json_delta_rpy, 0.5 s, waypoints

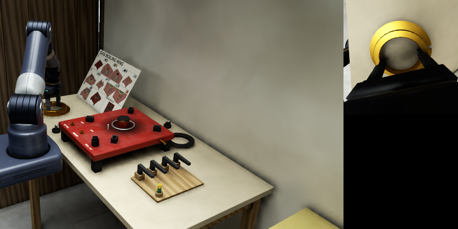R 355 454 23, 0 0 -100, 80 60 0, 88. Base. Camera -394 -1350 870, 60 69 -41, 78 -62 9

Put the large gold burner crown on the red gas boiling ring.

{"arm": {"position": {"x": 3.3, "y": -11.2, "z": 36.3}, "rotation": {"roll": 0.0, "pitch": -0.1, "yaw": -10.2}, "grip": 0.88}, "base": {"forward": 0.1, "left": -0.1, "turn_left": 0.0}}
